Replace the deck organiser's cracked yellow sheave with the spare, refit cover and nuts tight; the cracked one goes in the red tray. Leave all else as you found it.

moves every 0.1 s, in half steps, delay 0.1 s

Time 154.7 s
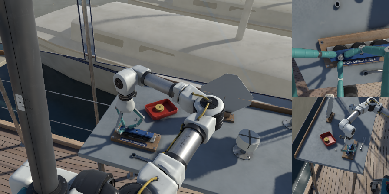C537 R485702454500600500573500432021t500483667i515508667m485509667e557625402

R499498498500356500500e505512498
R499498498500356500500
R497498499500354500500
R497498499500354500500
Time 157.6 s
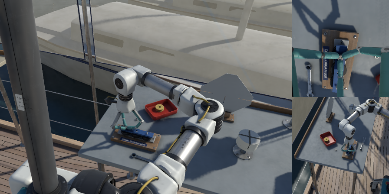C537 R485702454500600500580500561009t500489667i509506667m490506667e558628402

R497498499500646500500
R497496499500646500500
R497496499500646500500e501488497
R497496499500646500500
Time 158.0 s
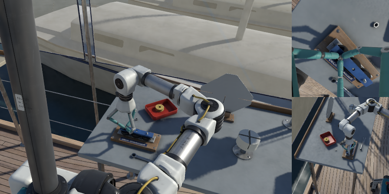C537 R485702454500600500598500481009t500489667i509506667m490506667e558627402

R497498497499646498500
R497498497499646498500
R497498497499646498500
R497498499500646500500e499486498
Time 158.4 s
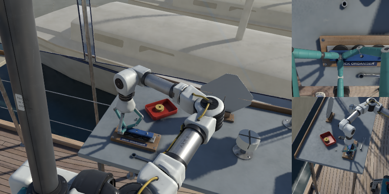C537 R485702454500600500552500414009t500489667i510506667m490506667e557625402

R497498499500646500500
R497498499500646500500
R497498499499646498500
R497498499499646498500
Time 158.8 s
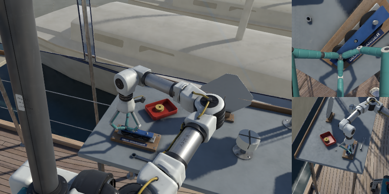C537 R486702454499600500471500404009t500489667i510506667m490506667e557622401

R497498497499646498500
R497498497500646500500e498482496
R497498499500644500500
R497496499500644500500
